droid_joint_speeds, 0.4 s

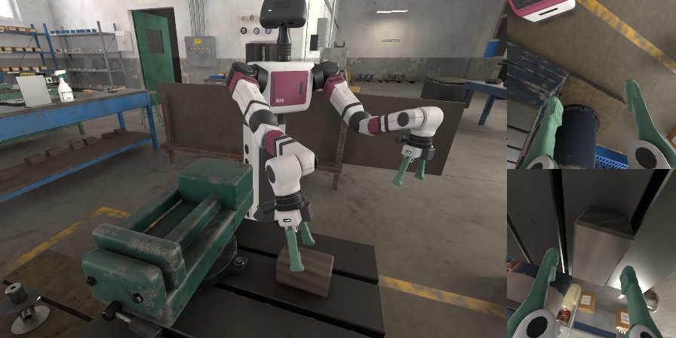R joints 60 17 26 26 -66 -44, 653 -289 746, 35 13 -93, -63 76 -13, 100. L joints 52 6 62 11 -112 13, 562 212 798, 0 0 -100, 0 100 0, 100. Torso joints 658. Camera 1022 -595 1179, -82 39 -41, 43 90 0

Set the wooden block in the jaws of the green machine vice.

[0.00, 0.00, 0.00, 0.00, 0.00, 0.00, 0.00, 0.00, 0.00, -0.01, 0.00, 0.00, 0.00, 0.00, -0.020]
